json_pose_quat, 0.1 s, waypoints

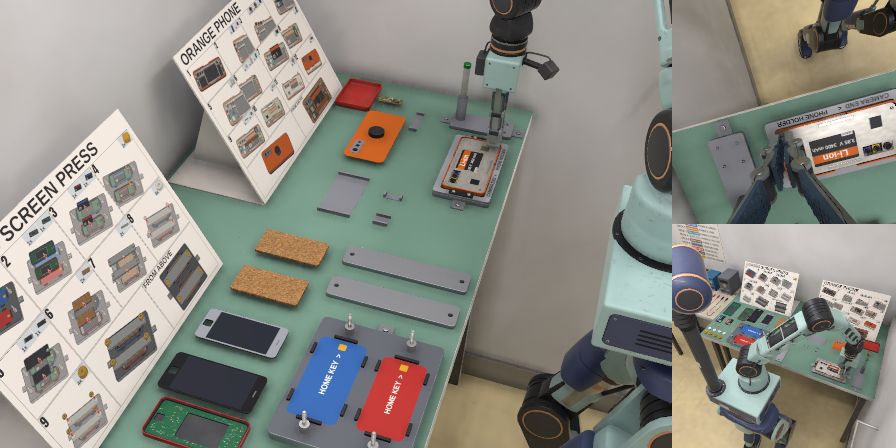R 330 -367 41, -2 1 -100, 0 100 1, 3. Base. Camera 177 984 933, 25 -72 -64, -94 -34 2
{"arm": {"position": [0.330, -0.367, 0.041], "rotation": [0.008, 0.000, -1.000, -0.004], "gripper": 0.003}, "base": [0.000, 0.000, 0.000]}

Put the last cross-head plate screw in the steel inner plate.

{"arm": {"gripper": 0.000}}
